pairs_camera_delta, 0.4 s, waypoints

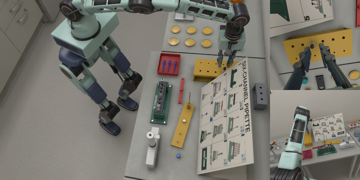R 409 -124 1125, 12 52 84, -99 -3 16, 26. Base. Camera 1079, -13 -52 -85

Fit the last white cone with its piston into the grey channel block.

position x=+6 y=+2 z=-2 rotation rx=-0.2 ry=+0.5 rz=-0.2 | base forward=-1 left=+0 turn_left=+0.0
